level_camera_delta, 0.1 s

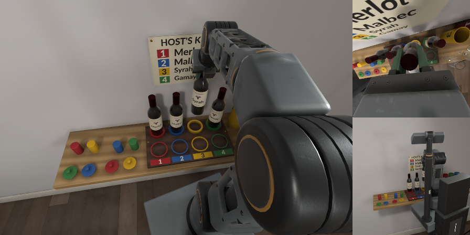R 94 344 490, -4 86 50, 100 0 7, 28. Base. Camera 686, 0 77 64, 100 0 0

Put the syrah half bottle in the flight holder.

R500552500499500500473 B500500500
